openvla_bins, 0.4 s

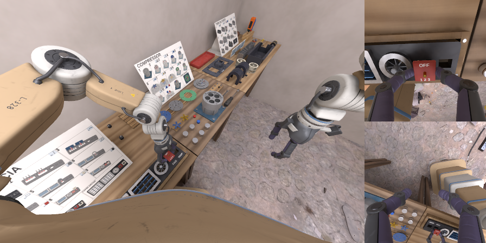R 323 82 429, 0 58 81, -28 78 -56, 50, tips 0 -34 146, 0 33 146. L -64 166 593, 13 66 74, 63 -63 45, 34, tips 0 25 146, 0 -26 146. Base. Camera 647, 0 -58 -81

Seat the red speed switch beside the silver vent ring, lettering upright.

128 128 128 128 128 128 102 128 128 128 128 128 128 129 131 131 129 127 129 39 128 128 128 128 128 128 128 128 128
